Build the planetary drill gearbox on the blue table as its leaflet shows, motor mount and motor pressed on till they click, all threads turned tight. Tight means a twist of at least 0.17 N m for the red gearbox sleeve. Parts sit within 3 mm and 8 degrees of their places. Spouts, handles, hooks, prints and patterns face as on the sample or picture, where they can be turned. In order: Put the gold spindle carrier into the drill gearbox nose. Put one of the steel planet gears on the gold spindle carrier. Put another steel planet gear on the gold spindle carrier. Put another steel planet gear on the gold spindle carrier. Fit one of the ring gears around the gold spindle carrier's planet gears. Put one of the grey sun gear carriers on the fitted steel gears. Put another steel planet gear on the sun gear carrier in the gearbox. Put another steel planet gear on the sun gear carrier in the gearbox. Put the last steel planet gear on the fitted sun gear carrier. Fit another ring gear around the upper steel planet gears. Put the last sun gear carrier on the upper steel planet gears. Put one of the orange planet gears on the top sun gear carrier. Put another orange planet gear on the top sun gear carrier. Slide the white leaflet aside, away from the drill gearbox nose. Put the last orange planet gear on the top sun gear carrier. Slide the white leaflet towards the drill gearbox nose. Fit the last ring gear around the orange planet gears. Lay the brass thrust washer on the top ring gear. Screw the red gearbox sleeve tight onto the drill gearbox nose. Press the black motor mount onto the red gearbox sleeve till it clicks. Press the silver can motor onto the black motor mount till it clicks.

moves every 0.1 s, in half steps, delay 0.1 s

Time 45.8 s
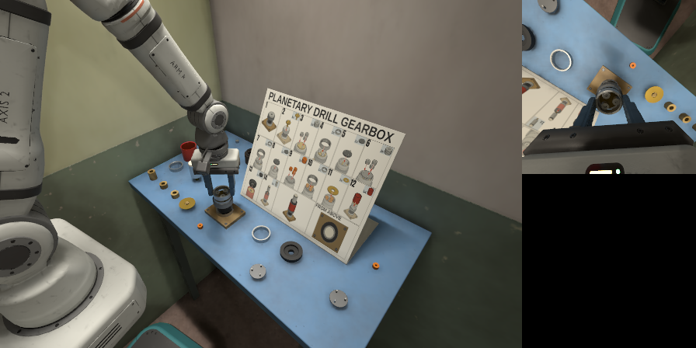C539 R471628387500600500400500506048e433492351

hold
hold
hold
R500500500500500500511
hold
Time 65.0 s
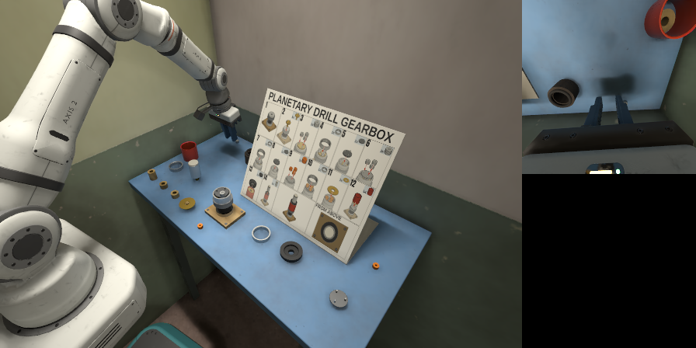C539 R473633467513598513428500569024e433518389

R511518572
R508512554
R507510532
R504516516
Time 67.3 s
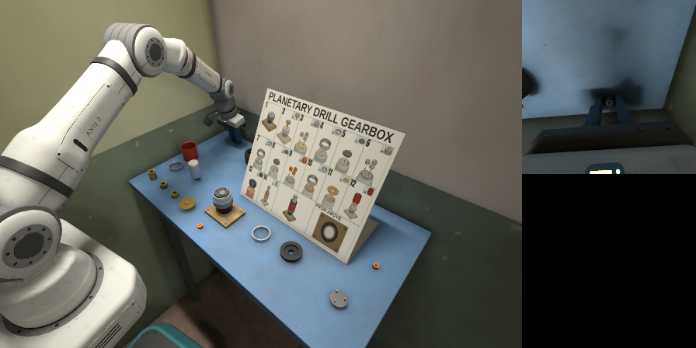C539 R476647482514598514429500570024e436538402

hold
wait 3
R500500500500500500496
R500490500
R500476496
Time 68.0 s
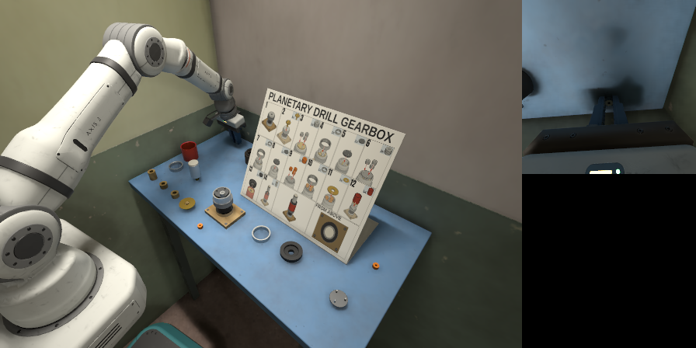C539 R476647482514598514429500570013e435538402

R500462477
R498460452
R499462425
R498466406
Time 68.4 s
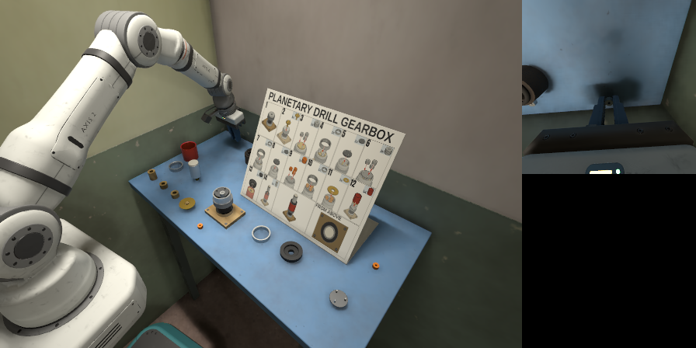C539 R476641477514598515429500570014e435531398

R498466394
R498468391
R498468391
R499468392
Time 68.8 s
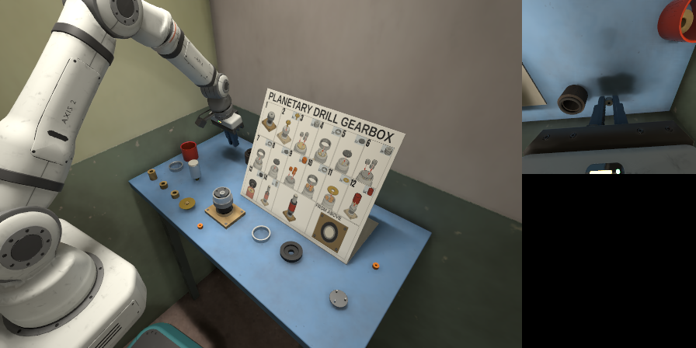C539 R475634456514598515429500570013e434514386

R499468392497498501500
R499468392
R497468393
R498468391
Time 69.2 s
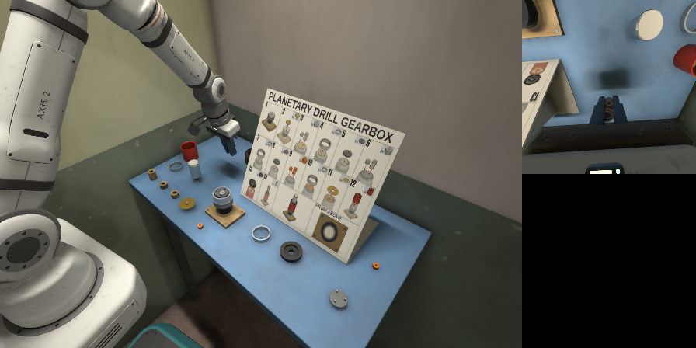C539 R475627433514598515428500569013e432501371

R499468392
R498468394
R499470397
R499472401
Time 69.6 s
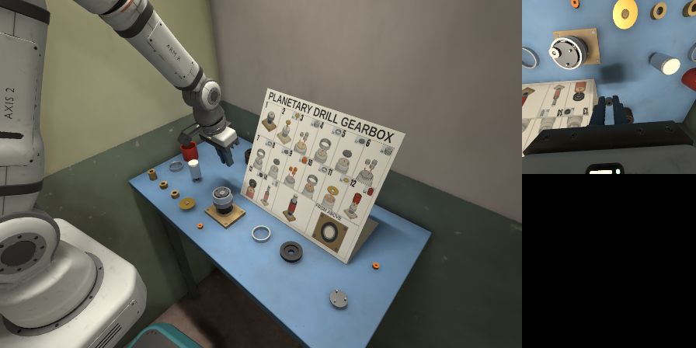C539 R474620410514598515428500569013e428491355

R499476416
R500482434
R500496461
R501508479500498500500
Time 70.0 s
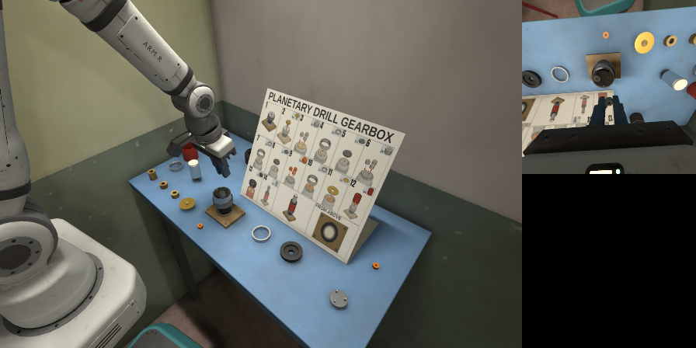C539 R473615392514598515428500569013e423486342

R501514491
R499512497
R500510500
R499508502
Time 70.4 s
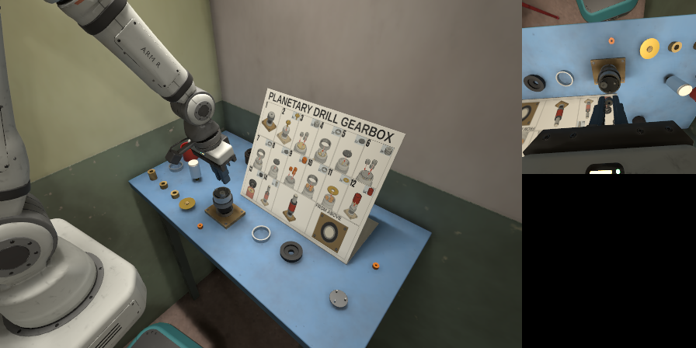C539 R473617389514598515427500569013e424486342

R502504501
hold
R500500500
hold
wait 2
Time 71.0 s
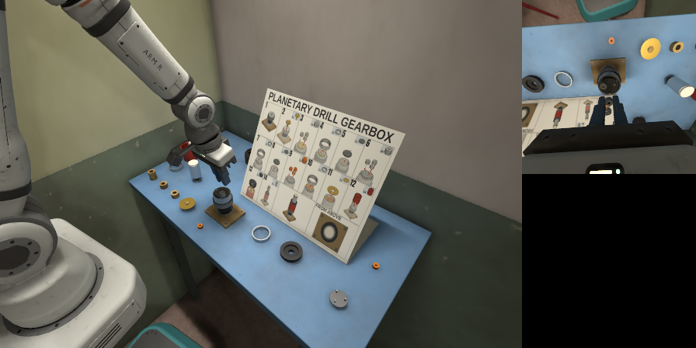C539 R473619389514598515427500569013e425486342

R499506502
R498514503
R499518502
R500516500
R500514500
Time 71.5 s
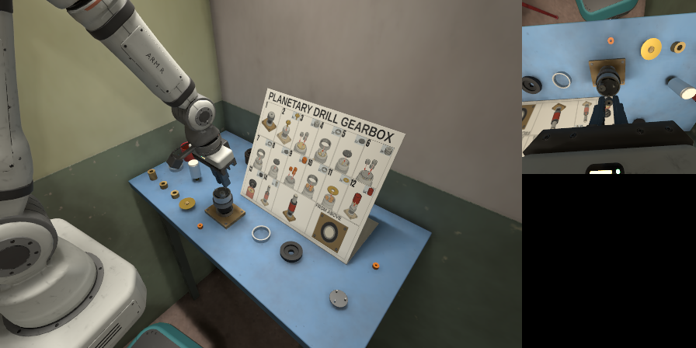C539 R473621390514598515427500569013e426487344

R500512500
R500512500
R498510499
R498508499
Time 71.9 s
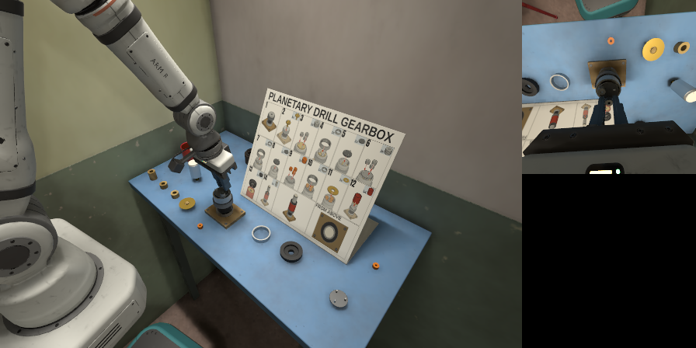C539 R473624390514598515427500569013e428488346

R500504500
R500502500
hold
hold
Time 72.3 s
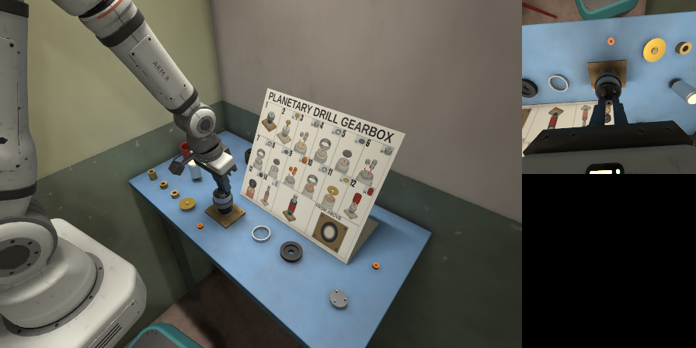C539 R473625390514598515428500569013e429489347

R500500500500500500511
hold
hold
hold
hold
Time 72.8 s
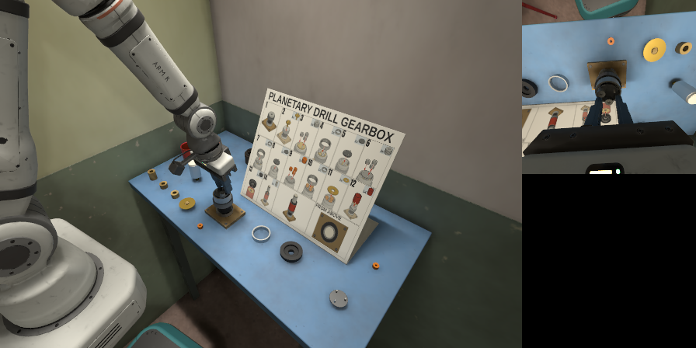C539 R473625390514598515428500569024e429489347

hold
R500498500
R501488498
R500476500
R497464512500502500500
R495460527500506500500
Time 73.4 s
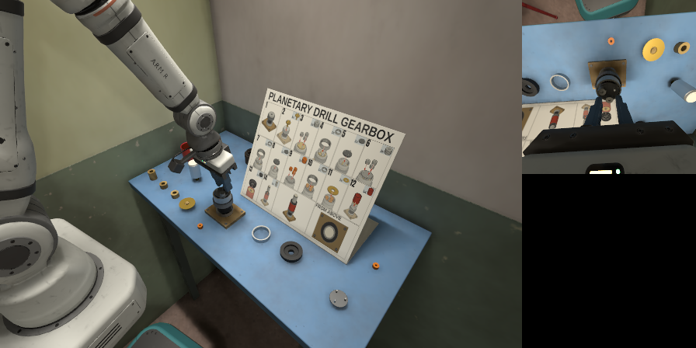C539 R473623390514598515428500569024e427488345

R493474554500508500500
R489496577500508500500
R489512596500508500500
R495516602500510500500
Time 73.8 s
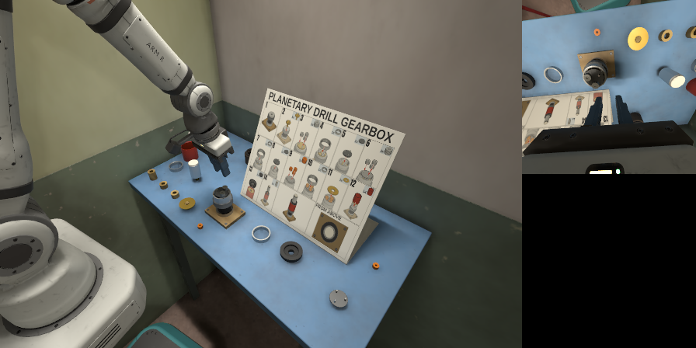C539 R472618400515598514431500572024e425488348

R509518601500510500500
R525520599502510501500
R543524591502510501500
R555524584500510500500
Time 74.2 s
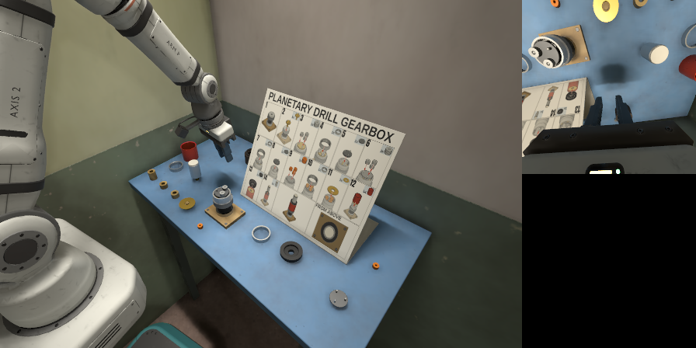C539 R473621419516598512436501577024e429495362

R565526579500508500500
R570526574503508499500
R572526571503508499500
R569524567501506498500
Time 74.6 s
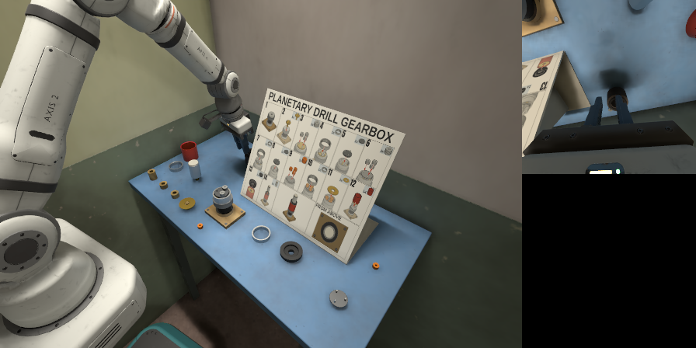C539 R487627438516598511442500581024e438507375

R563522559
R558518544
R545512522
R534512506
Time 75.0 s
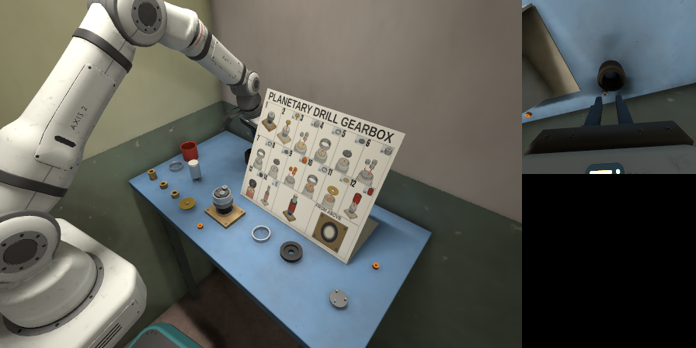C539 R500632451516598511444500583024e446520384

R520526498
R511540497
R505538496
R501524498
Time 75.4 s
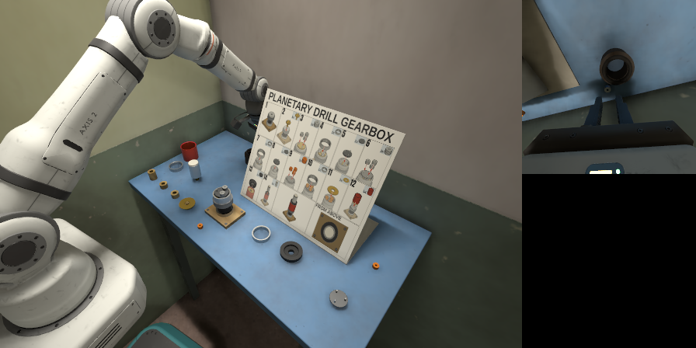C539 R505638451517598511444500583024e450525385

hold
R498504499
hold
hold
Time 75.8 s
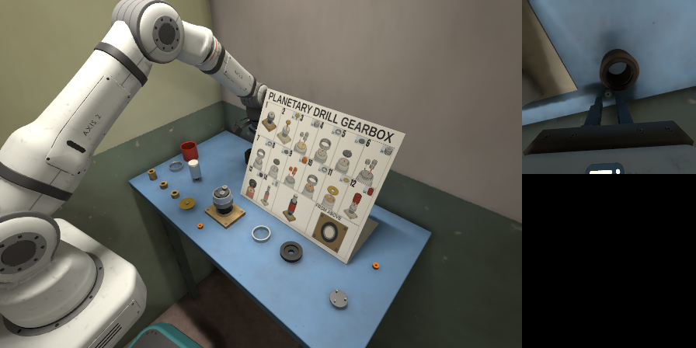C539 R506641451517598511444500583024e450526386

R500498500
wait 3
R500506500
R500516500
R501524498
R501528498
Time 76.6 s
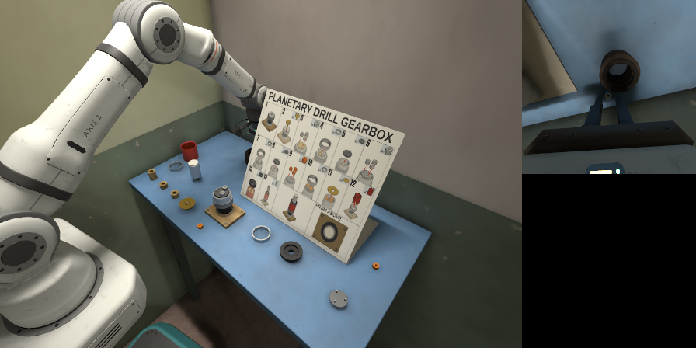C539 R506642451517598511444500583024e451527387

R501524498
R500516500
hold
R498502499
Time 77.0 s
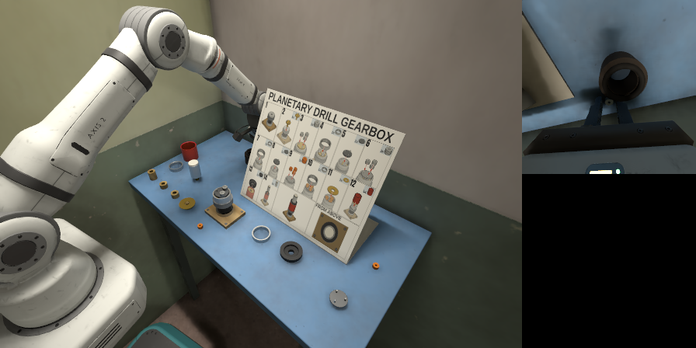C539 R506647451517598511444500583024e452530388

R498502499500500500485
hold
hold
hold
hold
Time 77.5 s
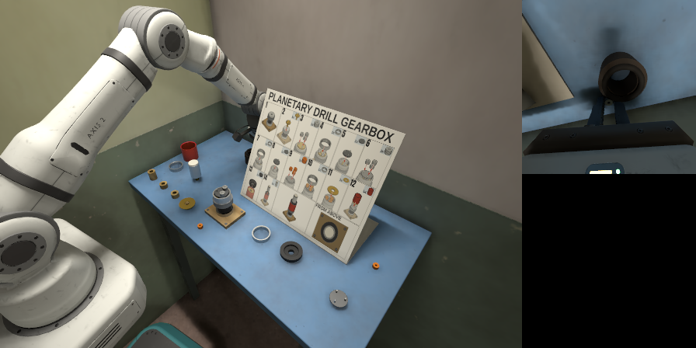C539 R506647451517598511444500583017e452530388

hold
R500500500499500502496
R500490500
R500474500
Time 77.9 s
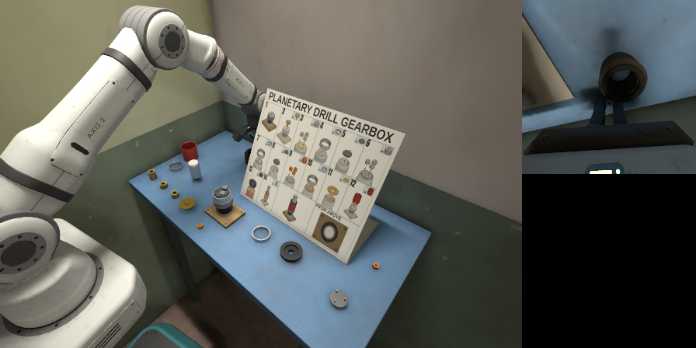C539 R506647451517598511444500583012e452530388

R498448499
R496434502
R490442505
R484458507
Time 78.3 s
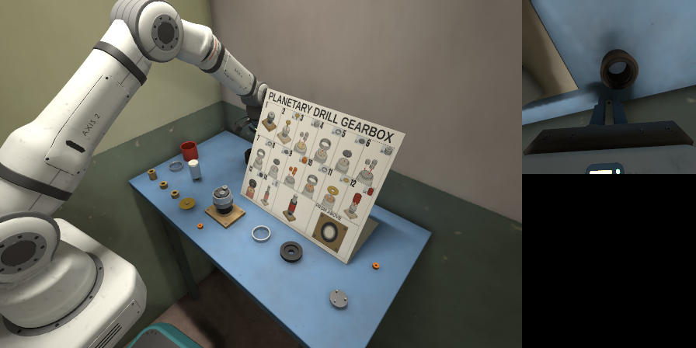C539 R505638451516598511444500583012e450525385

R471472494
R457476479500502500500
R442470456500506500500
R432462438500512500500
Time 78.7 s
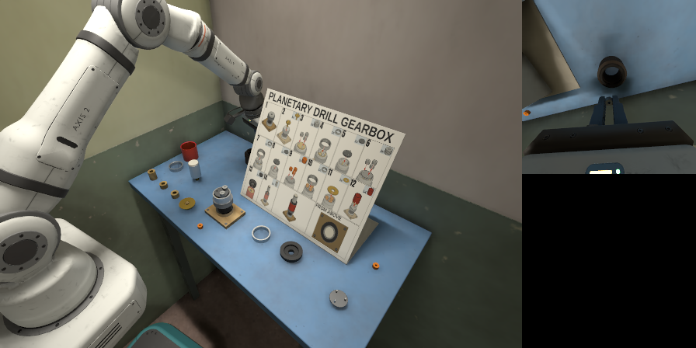C539 R500631450516598511444500583012e445518383

R429458427500522500500
R429458425500530500500
R431460424499532502500
R433460420499534502500
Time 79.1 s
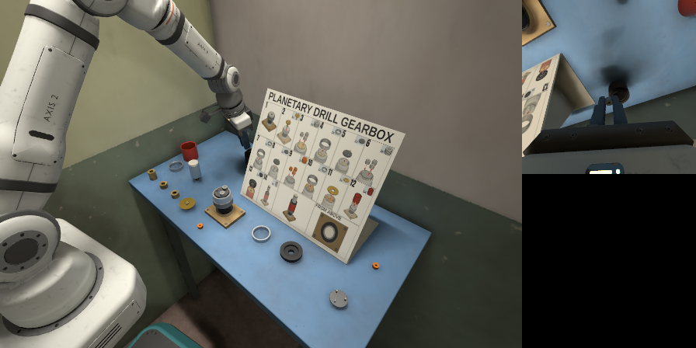C539 R485623436519598509457500590012e435504373

R441462416499534502500
R450466409499532502500
R462472400499532502500
R475478394500534500500
